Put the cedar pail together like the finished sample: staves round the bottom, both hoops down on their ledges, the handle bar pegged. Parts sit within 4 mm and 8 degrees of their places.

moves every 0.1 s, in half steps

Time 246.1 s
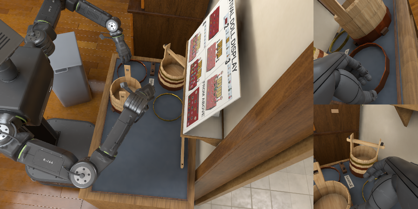C562 R494729387465584543581504558057t513505605i517574605m504574605r489574602l477576591e449721298 L466783468500600500448500585019t513476604i518446605m503445605r490445602l477443592e389714506

L496542502500498500500
L497534499
L497522499
L497512499502500499500
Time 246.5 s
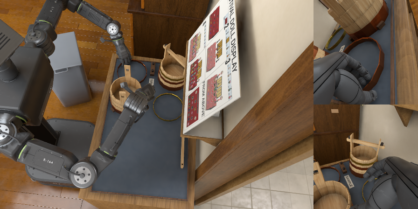C562 R495729387465584543581504558057t513505605i517574605m504574605r489574602l477576591e449721298 L466789468500600500447500585019t513476604i518446605m503445605r490445602l477443592e391714506

hold
hold
Lt500498500i500503500m500503500r500503500l500503500
Lt500496500i500505500m500505500r500505500l500505500
Lt500496500i500505500m500505500r500505500l500505500
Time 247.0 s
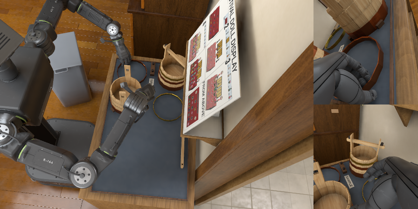C562 R494729387465584543581504558057t513505605i517574605m504574605r489574602l477576591e449721298 L466789468500600500447500585014t513475604i518448605m503448605r490447602l477445592e391714506

Lt500496500i500506500m500505500r500505500l500505500
Lt500496500i500506500m500505500r500505500l500505500
Lt500496500i500503500m500505500r500505500l500505500
Lt500496500i500499499m500505500r500505500l500505500
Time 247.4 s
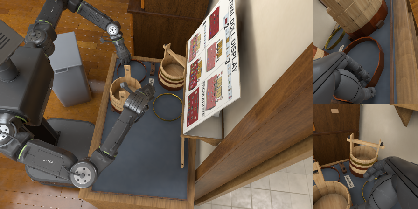C562 R495729387465584543581504558057t513505605i517574605m504574605r489574602l477576591e449721298 L466789468500600500447500585004t513470604i518454606m503454605r490454602l476452592e391714506

Lt500496500m500504500r500504500l500504500
hold
Lt500494498i500505499m500501499r500504500l501504500
Lt501488495i499509498m500503497
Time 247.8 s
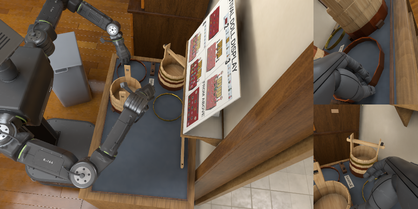C562 R494729387465584543581504558057t513505605i517574605m504574605r489574602l477576591e449721298 L466789468500600500447500585001t513468605i518453605m503456606r489458603l476456592e391714506

Lt502483493i499511497m500505497r500503498
L499496498497500499500i499509497r501504498l500501500
L498488501487500491500m501505498l500501500
L495478503474500484500r501503499
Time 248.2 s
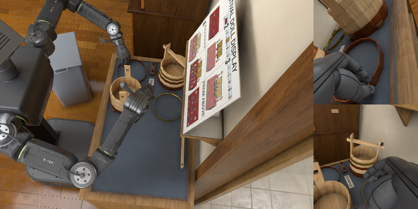C562 R495729387465584543581504558057t513505605i517574605m504574605r489574602l477576591e449721298 L466789468501600498448502585000t513467604i517455605m503457605r489459602l477459592e390714506

L493470504465500479500t501484493
L494462505462500477500
L496448504467498479500
L497438504473498482500i499511496
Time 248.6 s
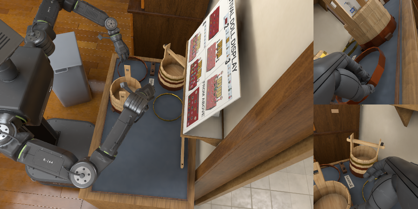C562 R494729387465584543581504558057t513505605i517574605m504574605r489574602l477576591e449721298 L466783469513597479449525582000t514466604i517454606m504457605r490459602l477459592e384716506

L496448502483500488500
hold
Lt500487494i500513494
hold
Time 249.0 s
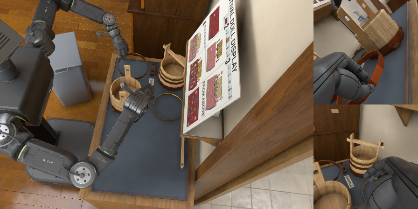C562 R494729387465584543581504558057t513505605i517574605m504574605r489574602l477576591e449721298 L466777469518594472450533580000t514465603i516454606m504457605r490460602l477459592e380717506

hold
hold
L497452499499500494500
L496408500497500490500
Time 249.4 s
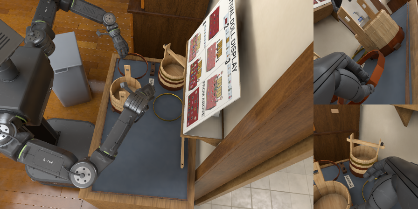C562 R495729387465584543581504558057t513505605i517574605m504574605r489574602l477576591e449721298 L466775469518594471451534580000t514466603i516454605m504457605r490460602l477459592e379717506

L494374501498500487500
L494364501498500487500
L495360498498500487500t499486495
L496362491496502488500
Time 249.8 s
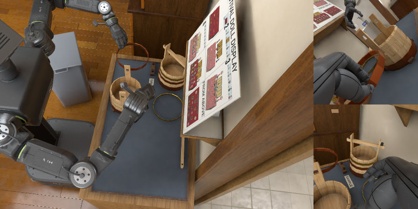C562 R494729387465584543581504558057t513505605i517574605m504574605r489574602l477576591e449721298 L466754469525592471453538580000t514466603i516454605m504457605r490460602l477459592e373717505

L493368472497504490500
L493376454497506495500
L492392430498508496500
L491414411499508498500
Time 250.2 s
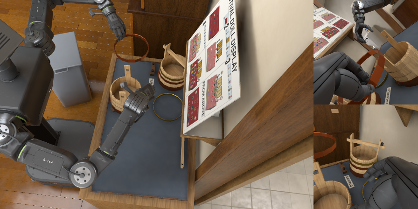C562 R494729387465584543581504558057t513505605i517574605m504574605r489574602l477576591e449721298 L465733463528591469457540581000t513466604i516454605m504457605r490460602l477459592e373715505

L488442392499510498500
L487468379500510500500
L486486369497510499500
L486500364497510499500
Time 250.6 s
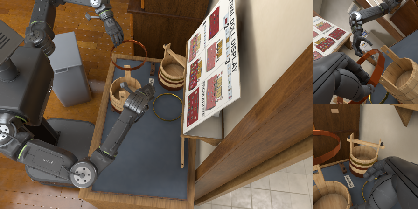C562 R494729387465584543581504558057t513505605i517574605m504574605r489574602l477576591e449721298 L464726445526591468461540583000t513466604i516454605m504457605r490460602l477459592e379713506

L487510366497510499500
L487518379499510498500
L489516416t498486495r500501499
L493510454
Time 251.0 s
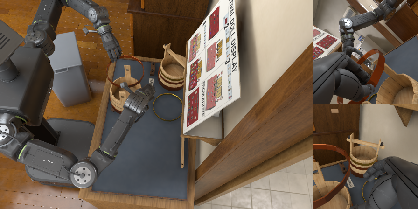C562 R495729387465584543581504558057t513505605i517574605m504574605r489574602l477576591e449721298 L462728425524591467466540585000t513466604i516454605m504457605r490460602l477459592e389710506

hold
L497500495498502501500
hold
hold
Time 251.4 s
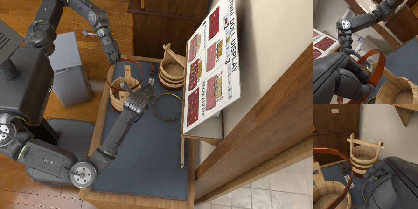C562 R494729387465584543581504558057t513505605i517574605m504574605r489574602l477576591e449721298 L462729423524591466466541585000t513466604i516454605m504457605r489459602l477459592e390710506

hold
R484494508498502496500
R470490517498504492500
R468490521498504492500
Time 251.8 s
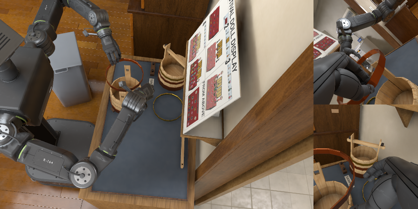C562 R493729388467584542582503558057t513505605i517574605m504574605r489574602l477576591e450721298 L462729423524591466467541585000t513466604i516454605m504457605r489459602l477459592e390710506

R475494517
R484496513499502498500
R487500511 L498500496
R494514510502498504500 L496510497501496502500
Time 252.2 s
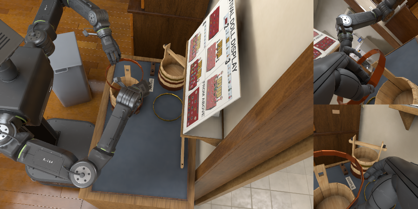C562 R490728391470585542583501556057t512505605i517574605m504574605r489574602l477576591e450720298 L462729423524591466466541585000t513466604i516454605m504457605r489459602l477459592e390710506

R499528507504496507500 L496518497503494505500
R501528506t502500500 L497518499
R499516503502496504500t503500500i501500500 L499510498
hold
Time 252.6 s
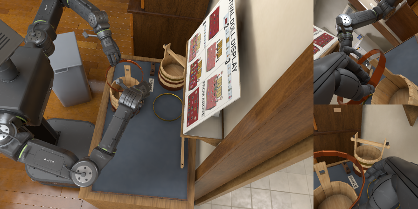C562 R490732392466584543581503558057t511505604i517574605m504574605r489574602l477576591e450723300 L462732423522592467463539585000t513466604i516454605m504457605r489459602l477459592e390710506

Rt504500500
R496500500500500500500
Rt504500500
R497504499 L500502496t498486494m500504498r500501500
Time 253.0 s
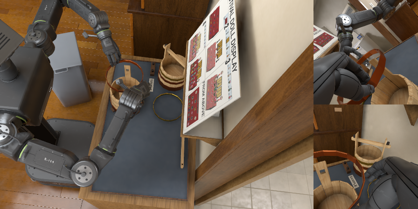C562 R490732392466584542581503559057t511505604i517574605m504574605r489574602l477576591e450723300 L461732423522592467463539585000t513466604i516454605m504457605r489459602l477459592e390710506

R499510498499500503500t504500500 L500508496498500501500
R499516498 L500516496499500503500
R497522499t504500500 L500520496
R497528499 L500526496
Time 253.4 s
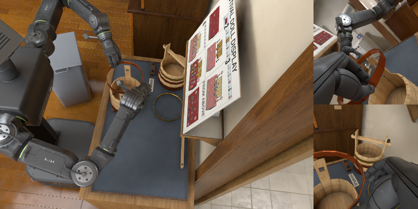C562 R490735392465584542581505559057t512504604i518574605m504574605r489574602l477576591e450724300 L462735423521592467463539584000t513467604i516455605m504457605r489459602l477459592e390710506

R497532499t504501500 L500530496
R497542499 L499540498
R496552500t505501501 L499552498
R496562502 L499562498
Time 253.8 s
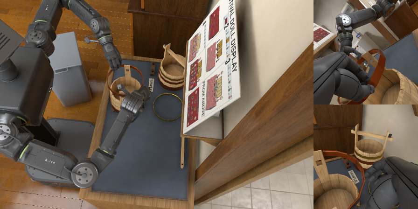C562 R490742392465584542581505559057t512504604i518574605m504574605r489574602l477576591e449728299 L462742423521592467463539584000t513467604i516455605m504457605r489459602l477459592e390710506

R496568502 L498568496
R496572500 L498572496
R496576500 L499572498
R496564500e490528498 L498562496
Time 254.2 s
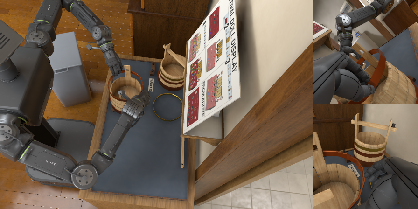C562 R490754392465584542581505559057t512504605i518574605m504574605r489574602l477576591e446734299 L462753423521592467463539584000t513467604i516455605m504457605r489459602l477459592e391711506

R496540500 L500538496
R497520499t505502500 L503516492t499493497i500506498m500501499
L505502488t500499500i500499500m500500501r500499500
L504498487t500501500m500499500l500499500
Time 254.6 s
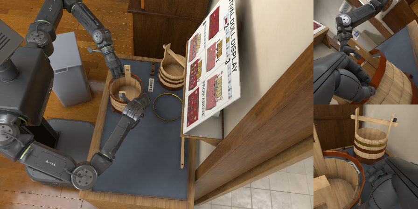C562 R490758392465584542581505559057t512505604i518574605m504574605r489574602l477576591e446736298 L462757422521592467463539584002t513471605i516455605m504457606r489459602l477459592e392712506

R496502502t506502500i501499501 L504498487i500497500m500498500r500498500l500498500
L504498489i500499500r500499500l500499500
L502498490t500495498i500498500m500498500r500498500l500498500
R496502500 L502496490t499497498i500495500m500494500r500494500l500494500
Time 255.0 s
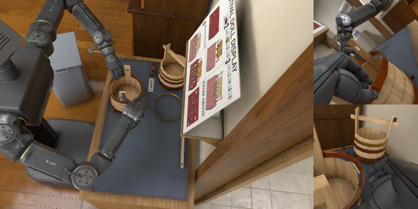C562 R491758392465584542581505559057t512505604i518575606m504574605r489574602l477576591e446736298 L463757421521592467462538584011t513478606i516453605m504455605r489457602l477457592e394712506

Rt506501500 L502496490t499501498i500490500m500489500r500483501l499486500
L502498490t499495497i501495500m500493500r500491500l500489500
Ri500498499 L502498490t499498498i501493500m500491500r500493499l500489500
R496500500 Lt499495498r500496499l500493500
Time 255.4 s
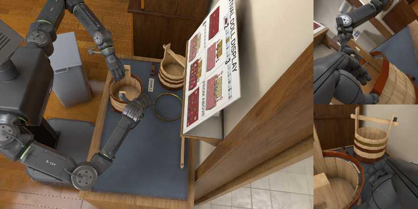C562 R490759392465584542581505559057t514504604i518574605m504574605r489574602l477576591e446736298 L463757420521592467462539584027t513483604i517444605m504444605r489445602l477443592e395712506

R496502500 Lt499499498i500493500m500492500r500492500l500491500
Rt504502501 L500500496l500494500
Lt500497499
hold
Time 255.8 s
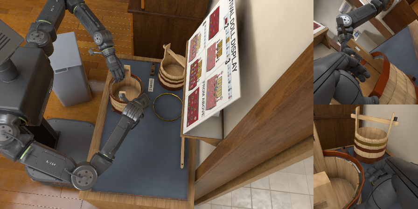C562 R490759392465584542581505559057t514504605i518573605m504574605r489574602l477576591e445737298 L464757420521592467463539584036t512486603i517438605m504438605r489438602l477436592e396712506

Rt503502500 Lt500495500
Rt502502500 Lt500494500
hold
Rt502501500 Lt501493500
Rt502501500i500500501
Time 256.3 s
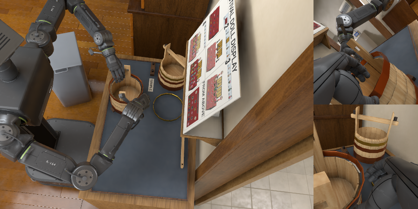C562 R490759392465584542581505559056t513505605i518573605m504574605r489574602l477576591e445737298 L464757420521592467463539584035t512486604i517438605m504438605r489438602l477436592e396712506

R497500499 L498500496t500493500
R497508499502498499500t502501500 L496508497501498497500t500493500
R497518499503498496500 L495520498503496496500
R497526499504496496500 L494526496504496496500
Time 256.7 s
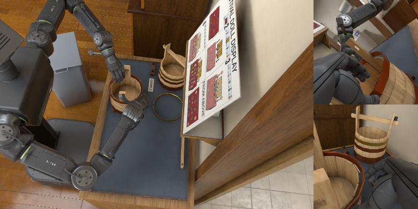C562 R490760392465584542581504559056t513505605i517574606m504574605r489574602l477576591e445737298 L463758420522592468462538584034t513484605i517438605m504438605r489438602l477436592e396712506

R497528499506496495500t502500500 L495528494504496496500
R497522499i500499499 L495520494
R497516499 L496514496t499495499
R496510497t502500500 L496508496502500499500
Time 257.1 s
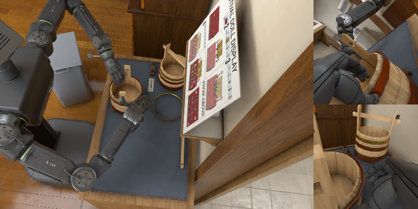C562 R490764392466583543579501561056t513505604i517574605m504574605r489574602l477576591e444740298 L463762419524592470461537584033t513483605i517438605m504438605r489438602l477436592e396712506

R496506496i501500500 L496506493
R498504496 L501504493t499496500
R501504497 L504504494
R503504501 L504504500
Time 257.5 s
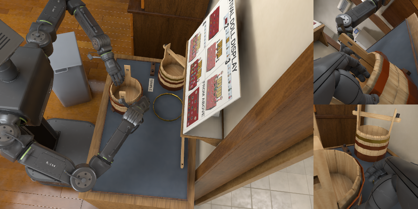C562 R491765391466583543580501561057t513505604i518574605m504574605r489574602l477576591e443741298 L463763419524592471461537584033t513484605i517438605m504438605r489438602l477436592e397713505

R501504506 L502504504
R496504506 L497504504t499496499
R491504504 L494506501t499497499
R490506498 L494506496
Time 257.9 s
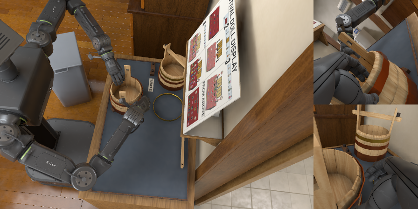C562 R491766392466583543580501561057t512505604i518574605m504574605r489574602l477576591e444741298 L463764420524593471461537584032t513483605i517438605m504438605r489438602l477436592e397713506

R493506495 L496506493t498498499
R497506495i500499501
R499504498 L500502496
R500502500 L502502499
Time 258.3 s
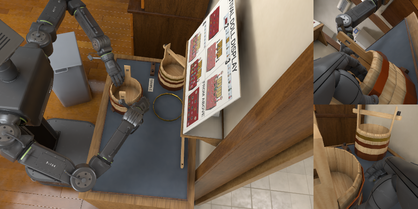C562 R490767392466583544580501561057t513505604i518574606m504574605r489574602l477576591e443742298 L463765419524593471461537584034t512484604i517438605m504438605r489438602l477436592e397713505

Lt500497500
hold
Lt500496500
Lt500496500
Ri501500499
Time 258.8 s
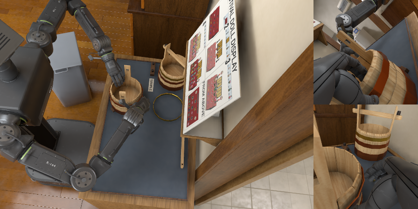C562 R491767392466583544580501561057t513505604i517574606m504574605r489574602l477576591e443742298 L463765419524592471461537584034t512485605i517438605m504438605r489438602l477436592e397713505

R497504499 L498504496t500496500
R497512499501500497500t501500500 L497514499501500497500
R497520499 L497524499
R497526499503500496500 L496528497500500496500
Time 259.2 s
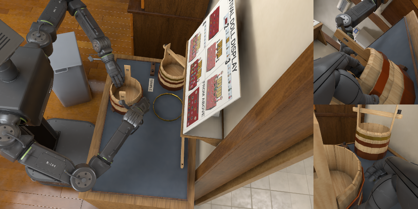C562 R491770392467584544580500561057t513505604i518574605m504574605r489574602l477576591e443743298 L463768419525592471462537584034t512484605i517438605m504438605r489438602l477436592e398713505

R497524499501500497500 L496526497t500496499
R497520499 L496520497501500497500
R500512496t501496500i500504501m500503500r500504500l500503499 L497510499t500502499i501495500m500496500r500495500l500496500
R503506492 L496500502t500503500
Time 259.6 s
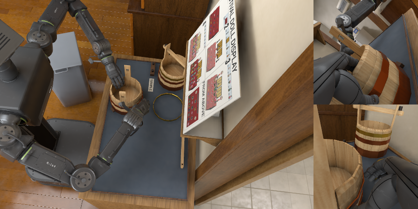C562 R491773392468584544579499561061t513503604i518577606m503576605r489576602l477577591e442745298 L463771419526592471462538585037t512485604i518436605m504436605r489435602l477434592e399714505

R512498483t501496500i500503500m500503500r500503500 L495482503t500504500
R521492471t500498500 L495462503
R539490471491496491500t499507500i500496500m500494500r500495500l500494501 L496436500t500501500
R558490482474488475500t499513500i500490500m500488500r500489500l500489501 L497410499
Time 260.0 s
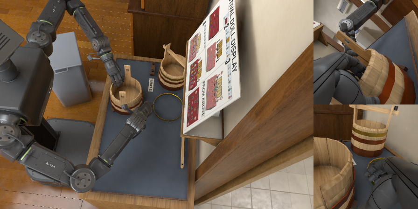C562 R495772388469585542579498562058t513504605i518576605m503574605r489575602l477575591e442744298 L462764420526592471462537585041t512488604i518433605m504434605r489433602l477432592e396713506

R574492496459480462500t499512500i500488500m500488500r500489500l500489501 L490394503
R583494505450476453500t500511500i500489500m500488500r500488500l500488500 L478388509
R580500507450478453500t500510500i500488500m500488500r500488500l500489500 L471390523
R571510507454480458500t500510500i500489500m500495500r500492500l500495500 L478396542e439496504
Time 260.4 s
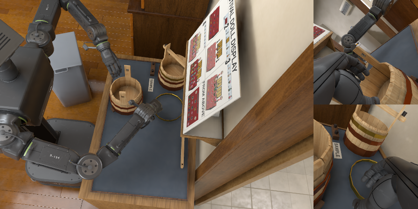C562 R509773388488598514570498572028t513518605i518560606m504558606r489560603l477560592e449736307 L460746423526592471462537585041t512487604i518433605m504434605r489433602l477432592e389710506

R554526505463484467500t500503500i500494500m500495500r500494500l500496500 L495404561t500506500i500495500m500494500r500494500l500494500e449502501
R537546502475490477500t500503500i500497500 L512412574500500504500t500508500i500493500m500492500r500492500l501494500e470506499
R520548499t500502499i499498499 L535426574498496514500r500494500e507504501
R508534498495498494500t500508498i499495499m500498499 L559444564496492529500
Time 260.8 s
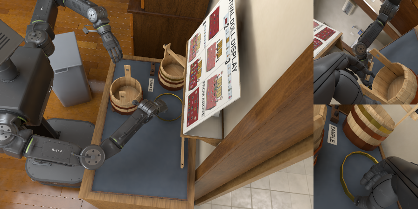C562 R516779388499600500565500576019t513523604i518555605m504555605r489556603l477557592e451734315 L462733435523593471459536584055t512495604i518427605m504427605r489426602l477426592e382711506

Rt500501500i500499500m500499500 L583464550495488545500l500498500
R499504498t500503500i500498500m500498500 L603480536495484558500
Rt500498501i500502500m500501500 L616494527495480565500
Rm500501500 L624500521496478569500
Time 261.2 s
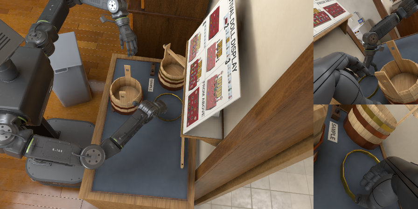C562 R516781388500600500565500576016t513525604i517553605m504554605r489556603l477557592e450735315 L478729441494595469443522579057t512495604i518426605m504426605r489426602l477426592e400709505

L626504520495478572500
L626504520496478573500e659486429
L602506516499482561500e629484431
L563504509501488538500
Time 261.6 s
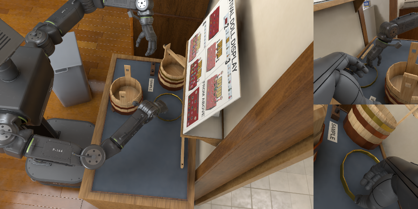C562 R516781388500600500565500576018t513524604i517555605m504555605r489556603l477557592e450734315 L497730445462585464431500572057t512495604i518426605m504426605r489426602l477426592e425707495

hold
L506500499502496504500
L499500498
hold
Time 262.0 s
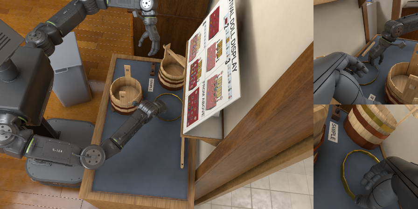C562 R516781388500600500565500576018t513524604i517555605m504555605r489556603l477557592e450734315 L499730445460584464429496570057t512495604i518426605m504426605r489426602l477426592e429706493

R499502498
R497514499
R496528500
R494540501
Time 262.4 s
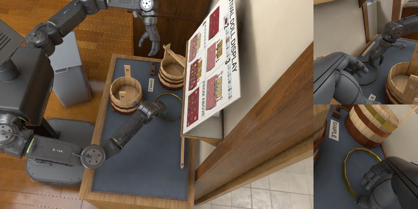C562 R516784388500600500565500576018t513524604i517555605m504555605r489556603l477557592e450735315 L499730445460584464429496570057t512495604i518426605m504426605r489426602l477426592e429706493

R494542501500502500500e496514511
R496534500
R496524500
hold
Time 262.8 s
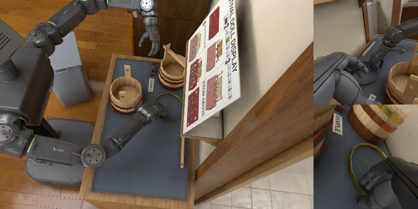C562 R515789388500600500566500575018t513524604i517555605m504555605r489556603l477557592e450738316 L499730445460584464429496570057t512495604i518426605m504426605r489426602l477426592e429706493

hold
hold
Rt500503500i500499500m500497500r500496500l500497500
Rt500505500i500496500m500495500r500494500l500495500
Rt500505500m500495500r500494500l500495500
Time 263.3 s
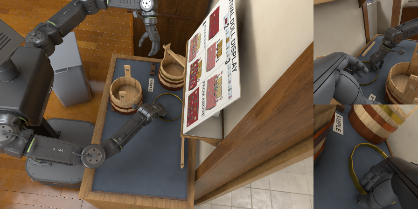C562 R515790388500600500566500575014t513526604i517553605m504552605r489552603l477554592e449738317 L499730445460584464429496570057t512495604i518426605m504426605r489426602l477426592e429706493

Rt500505500i500496500m500495500r500494499l500495500
Rt500504500i500496500m500495500r500494499l500495500
Rt500504500i500496500m500495500r500494500l500495500
Rt500505500i500496500m500495500r500495500l500495500
